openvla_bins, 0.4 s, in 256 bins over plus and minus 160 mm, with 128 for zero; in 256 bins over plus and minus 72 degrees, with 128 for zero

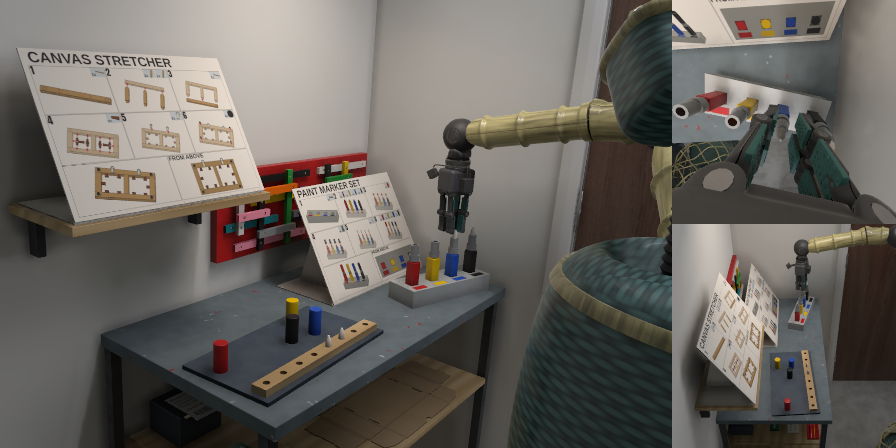R 302 2 1605, -5 97 25, 85 -9 52, 24. Base. Camera 1368, 5 -97 -25

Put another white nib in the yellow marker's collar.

102 109 86 128 127 128 55 128 128 128
